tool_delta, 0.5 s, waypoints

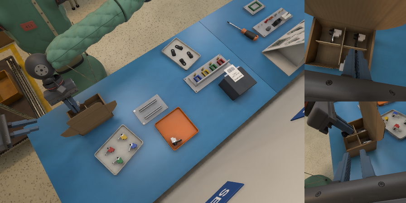R -421 639 149, 77 50 40, 47 0 -88, 20. L -299 687 230, 31 84 -44, -82 0 -58, 5. Base. Camera 1692, 3 93 36, 100 -3 0

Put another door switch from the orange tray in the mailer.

R501500500 L490505520501499498495 B500500500
